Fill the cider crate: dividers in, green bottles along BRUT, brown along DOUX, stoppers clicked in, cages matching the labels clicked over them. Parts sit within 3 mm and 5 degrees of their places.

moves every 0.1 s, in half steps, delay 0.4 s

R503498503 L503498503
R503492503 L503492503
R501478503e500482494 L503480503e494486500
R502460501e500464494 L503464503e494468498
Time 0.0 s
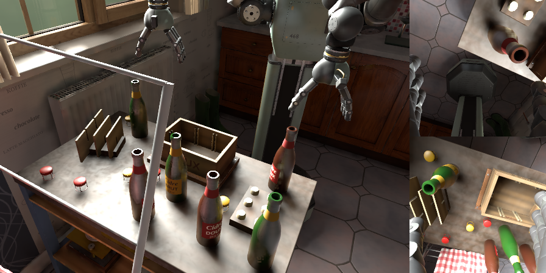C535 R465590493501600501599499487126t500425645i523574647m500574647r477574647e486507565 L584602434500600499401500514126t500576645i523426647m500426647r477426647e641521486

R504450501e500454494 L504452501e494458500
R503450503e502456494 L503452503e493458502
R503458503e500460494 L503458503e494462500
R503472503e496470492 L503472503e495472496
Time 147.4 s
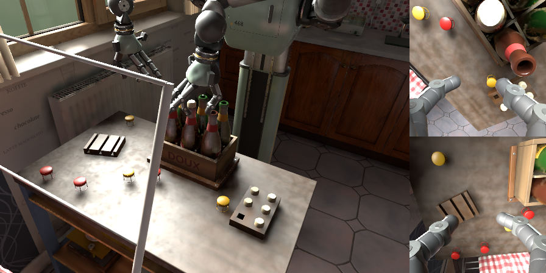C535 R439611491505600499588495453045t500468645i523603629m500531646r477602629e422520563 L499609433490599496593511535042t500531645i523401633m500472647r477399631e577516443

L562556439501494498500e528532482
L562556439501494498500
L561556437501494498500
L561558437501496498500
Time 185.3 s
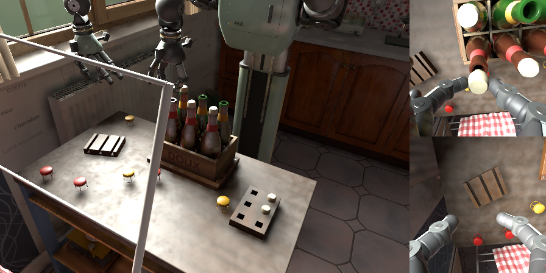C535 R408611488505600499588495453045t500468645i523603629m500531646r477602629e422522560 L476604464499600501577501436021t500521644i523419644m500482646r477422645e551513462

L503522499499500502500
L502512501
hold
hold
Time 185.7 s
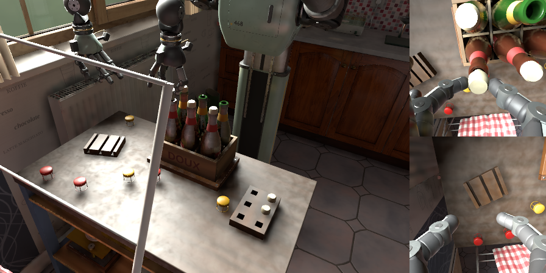C535 R408611488505600499588495453045t500468645i523603629m500531646r477602629e422522560 L476607464500600500577501436021t500521644i523419644m500482646r477422645e550515461

hold
Lt500494498m500509497r500501500
L504500501t500498499m500503499r500501500
L504502501t500501500m500499500r500499500
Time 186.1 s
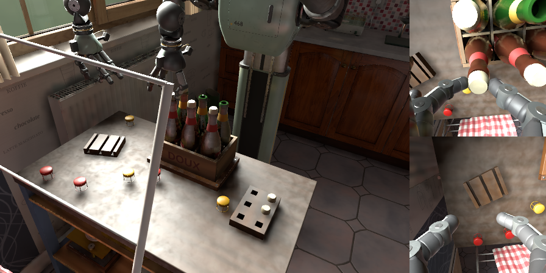C535 R408611488505600499588495453045t500468645i523603629m500531646r477602629e422522560 L476610463499600500577501436021t500521644i523419644m500482646r477422645e550516460

L504502501r500499500
L504502501t500501500m500499500
Lt500501500
L504498501t500503500m500497500
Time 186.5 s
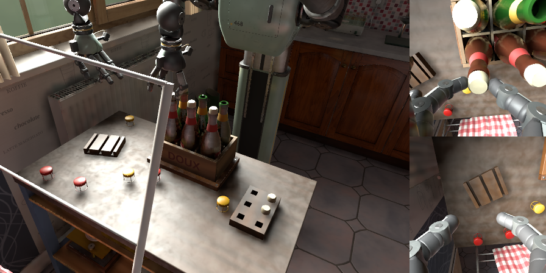C535 R408611488505600499588495453045t500468645i523603629m500531646r477602629e422522560 L476610463499600500576501436023t500522644i523419644m500482646r477423645e550517460

L504492501t500508500i500493496m500493500r500492496
L503478503t500507500i500487492m500492500r500486492
L501468504t500504500i500483489r500482489
L492472510504500506500t500502500r500487491
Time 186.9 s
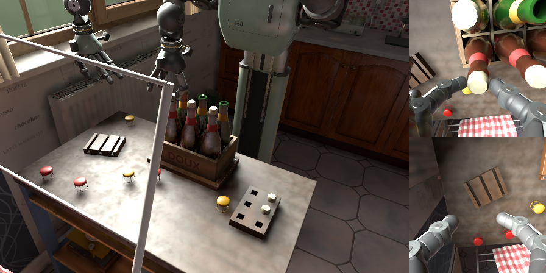C535 R408611488505600499588495453045t500468645i523603629m500531646r477602629e422522560 L476611463499600500577501436026t500523644i523419644m500480646r477421645e550517460

L483486517511500512500i500491492r500490492
L481498517512500513500i500495495r500493495
L484502516511500512500i500496496
L490504511i500498498r500497498
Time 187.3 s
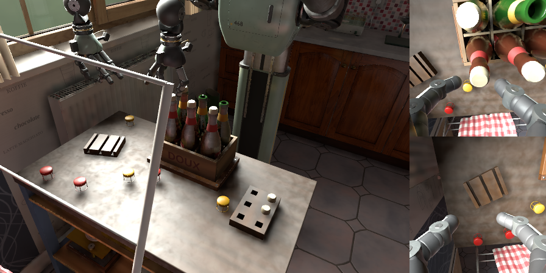C535 R408611488505600499588495453045t500468645i523603629m500531646r477602629e422522560 L475606464498600500576502436039t500530645i523405636m500473646r477406636e550515460

L499506504
L502508501
L504510501i500498498
L504514501
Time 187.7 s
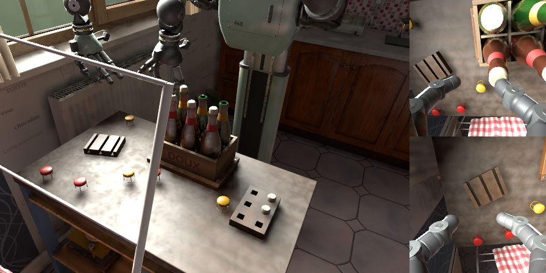C535 R408611488505600499588495453045t500468645i523603629m500531646r477602629e422522560 L471606468490599509576513436040t500530645i523402633m500472646r477398630e553517457

L504518501t500501501i500497497
L501520503
L501522503t500503502i500495496
Lt500503503
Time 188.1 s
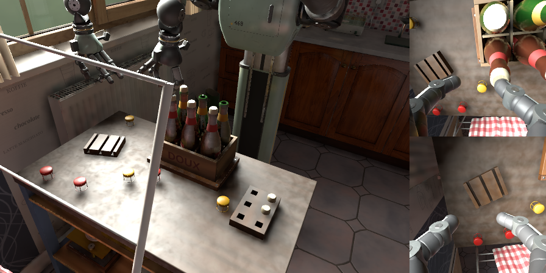C535 R408611488505600499588495453045t500468645i523603629m500531646r477602629e422522560 L471606468489599508576513436040t500529644i523404635m500472646r477397629e553518457

Lt500504503
Li500496496
Lt500505503i500496497
Lt500506503
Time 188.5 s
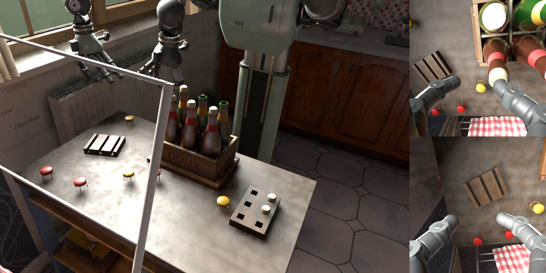C535 R408611488505600499588495453045t500468645i523603629m500531646r477602629e422522560 L471607468490599507576512436038t500528643i523404635m500472646r477397629e552518457

L503508503
L506496502503504503500t500507503e510494495
L521486495503506503500
L543480486502508501500
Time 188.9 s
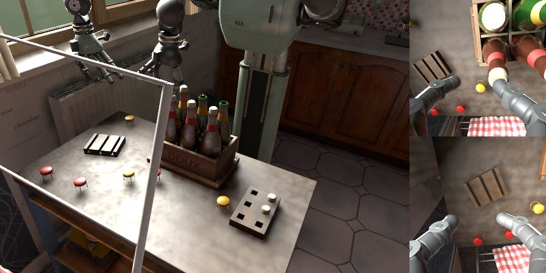C535 R408611488505600499588495453045t500468645i523603629m500531646r477602629e422522560 L471607467490599507576512436038t500528644i523400631m500472646r477397629e552518457

L568480475500510500500t500499499
L585484470498512499500t500497498
L594490463498512499500
L597496460499512497500t500498499e577484468
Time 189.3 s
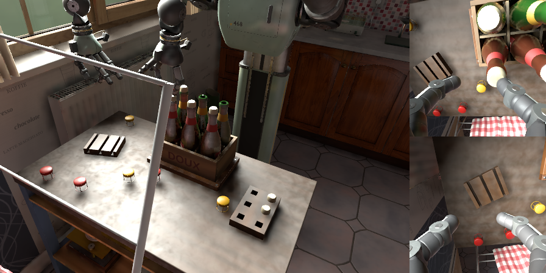C535 R407611488505600499588495453045t500468645i523603629m500531646r477602629e422522560 L473605467490599508574513434044t500533647i523397629m500472646r477397629e554516457

L596500457499514497500e577486474
L592502454499514497500e576490478
L593508452499514497500
L592512450497514497500
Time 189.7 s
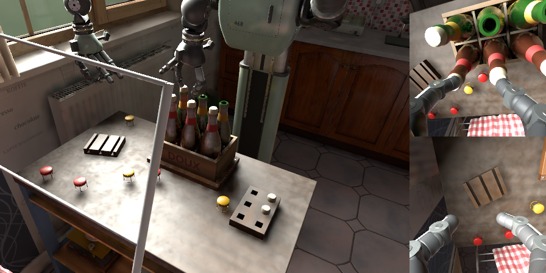C535 R408611488505600499588495453045t500468645i523603629m500531646r477602629e422522560 L491602459491599507568511428041t500531645i523397629m500472646r477397629e569512449

L591520447497516497500
L584528447499516497500
L579540445499516497500e551514486
L574548446496514499500e544516488
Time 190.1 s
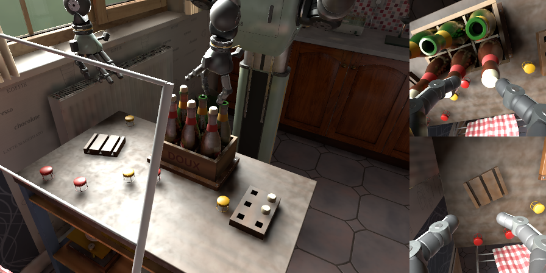C535 R408611488505600499588495453045t500468645i523603629m500531646r477602629e422522560 L511603448493600507560509421041t500531645i523397629m500472646r477397629e587510443

L570554446496514499500e538524488
L565558449498514499500e536542481
L560564449498514499500e535554478
L558568450496512499500e533562478
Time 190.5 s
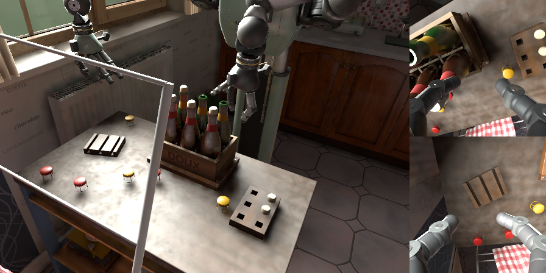C535 R408611488505600499588495453045t500468645i523603629m500531646r477602629e422522560 L526609437496600506551508415041t500531645i523397629m500472646r477397629e601512440

L556574450496512499500e526566480
L551576452498510499500e523566483
L547580457498510499500e518566485
L542584460496510499500
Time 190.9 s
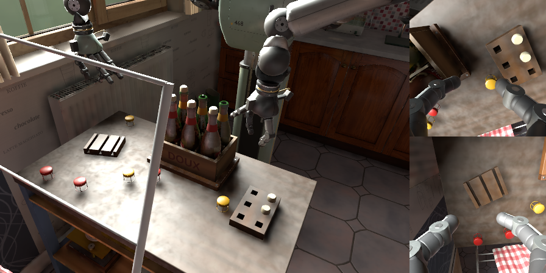C535 R408611488505600499588495453045t500468645i523603629m500531646r477602629e422522560 L542624424497600504541505409041t500531645i523397629m500472646r477397629e610520436

L533582467496510501500
L525576477497508501500e501560492
L515562488498506499500
L510546497498504499500
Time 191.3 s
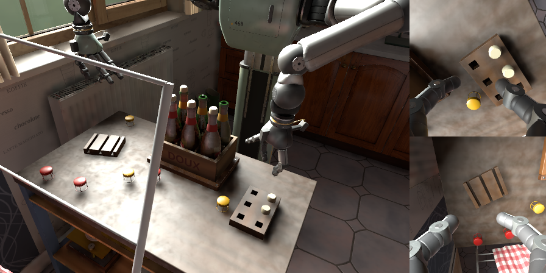C535 R408611488505600499588495453045t500468645i523603629m500531646r477602629e422522560 L552642413499600504533504406041t500531645i523397629m500472646r477397629e616534432

L503520499
L502504501
hold
hold
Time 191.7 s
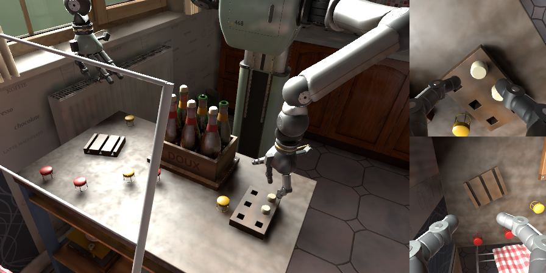C535 R408611488505600499588495453045t500468645i523603629m500531646r477602629e422522560 L556657409499600502528503404041t500531645i523397629m500472646r477397629e617545430

L500512500499502502500t500498500m500501501
L497526501t500494500m500504501
L499532502t500491500m500508500
L499528502t500495500m500506500
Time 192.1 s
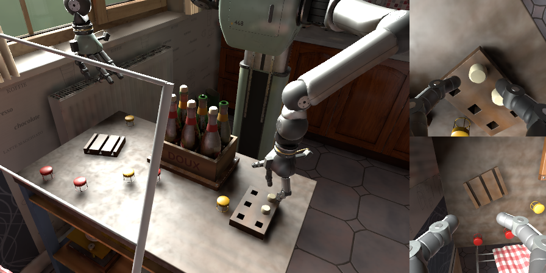C535 R408611488505600499588495453045t500468645i523603629m500531646r477602629e422522560 L557659408499600502528502404041t500531645i523397629m500472646r477397629e616547430

L501516503t500495500m500506500
Lt500498499m500503499
Lt500494499i500503502m500508498r500502501
Lt500491498i500506505m500512496r500505504
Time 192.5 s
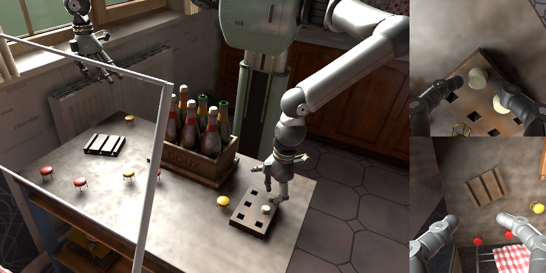C535 R408611488505600499588495453045t500468645i523603629m500531646r477602629e422522560 L556664408499600502527502404034t500527645i523397629m500475647r477397629e615550430

L502500501t500490497i500506505m500513495r500506505
Li500506505r500506505
Lt500491497i500506505m500512496r500506505
Li500507505r500507505
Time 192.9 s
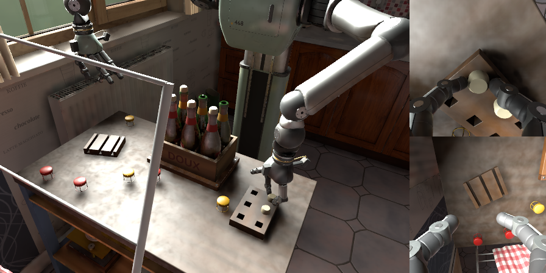C535 R408611488505600499588495453045t500468645i523603629m500531646r477602629e422522560 L556666408498600502527502404023t500522645i523399630m500481646r477399631e615551430

L501496503i500507504r500507505
L501482503i500507504r500507504
L501462503i500507504r500506504
L500444506i500507504r500505503
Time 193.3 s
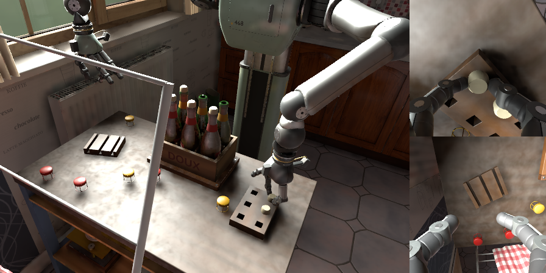C535 R408611488505600499588495453045t500468645i523603629m500531646r477602629e422522560 L556666408498600502527502404021t500521644i523406636m500482646r477406636e615551430

L497436516i500507504r500505503
L490426535i500506503r500503501
L484420552e506456506
L480418563i500503501r500502501e502454507
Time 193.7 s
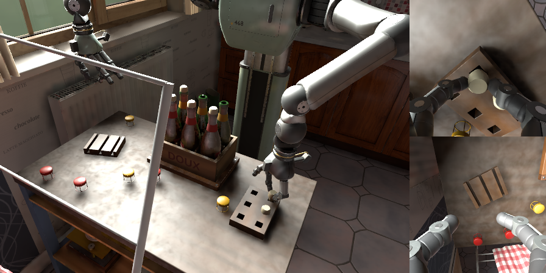C535 R408611488505600499588495453045t500468645i523603629m500531646r477602629e422522560 L556662408498600502527502404021t500521644i523414641m500482646r477413641e616549430

L476418568r500504502e495458507
L476422568501500498500e487460506
L476424568
L472422568
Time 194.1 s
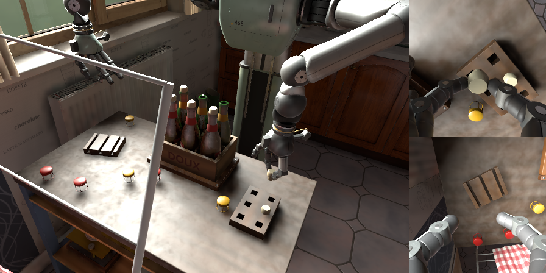C535 R408611488505600499588495453045t500468645i523603629m500531646r477602629e422522560 L553644417498600501527502404021t500521644i523421645m500482646r477418643e620541431

L468424567501500498500e466438513
L464426566e458432517
L458428566e452430523
L450434565500500500500e442436526
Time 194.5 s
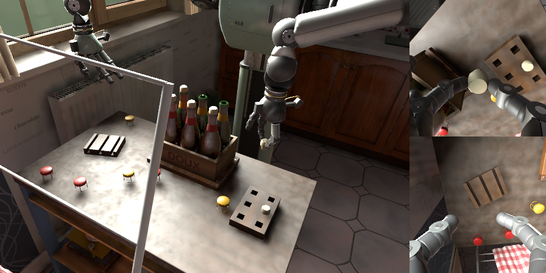C535 R408611488505600499588495453045t500468645i523603629m500531646r477602629e422522560 L548627432499600501527501404021t500521644i523423645m500482646r477421645e619531433

L440440562e434448524
L431450556e427464521
L428462549
L435478541
